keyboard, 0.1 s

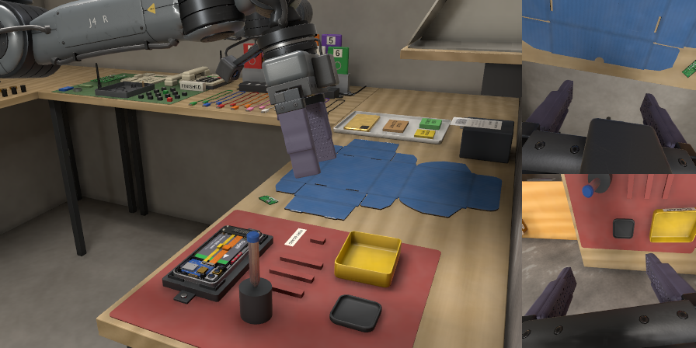R 60 204 557, 22 94 -25, 30 18 94, 94. L 66 286 1101, 0 100 0, -45 0 -89, 94. Base. Camera 426, -1 37 93, 100 2 0

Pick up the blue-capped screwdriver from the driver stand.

R> a21 f8 s2 i3 e2 j1
